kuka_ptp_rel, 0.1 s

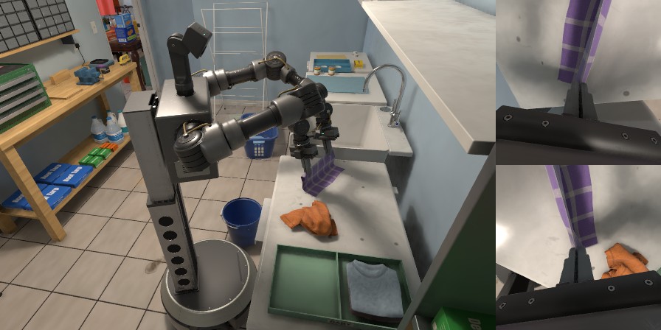R joints 107 -5 -120 96 -72 5 149, 513 -58 940, 19 -23 -96, 61 -73 29, 2. L joints 102 8 -122 74 -47 14 22, 653 59 940, 19 -22 -96, -62 73 -29, 2. Torso joints 745. Base. Camera 142 -1031 1713, 9 81 -58, 99 -15 -4

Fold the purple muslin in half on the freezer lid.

R: PTP_REL {A1 -0.44, A2 -0.84, A3 -0.07, A4 -0.11, A5 -0.30, A6 -0.26, A7 0.74}
R: GRIP(0.0)
L: PTP_REL {A1 -0.28, A2 1.08, A3 0.11, A4 1.66, A5 0.62, A6 -1.46, A7 0.18}
L: GRIP(0.0)
